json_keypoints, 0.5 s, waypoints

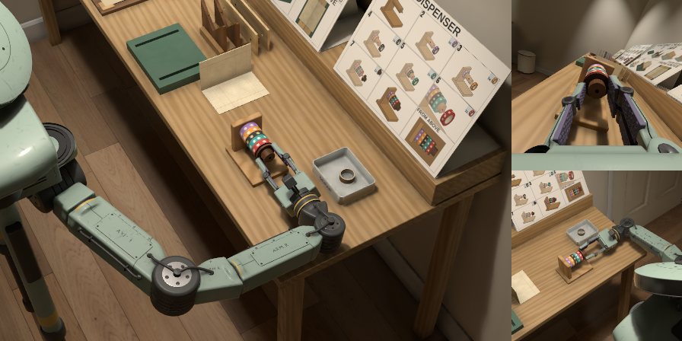R 699 -124 74, 4 100 0, 93 -4 37, 37. Base. Camera -11 -1215 1571, 34 55 -76, 85 -53 -1
{"arm": {"points": [694.1, -243.6, 74.1, 672.7, -122.5, 63.6, 725.7, -124.8, 84.8]}, "base": [0.0, 0.0, 0.000]}

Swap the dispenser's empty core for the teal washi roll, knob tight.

{"arm": {"points": [694.1, -243.7, 74.4, 682.2, -123.0, 66.8, 716.0, -124.5, 82.6]}, "base": [-0.2, 0.0, -0.001]}
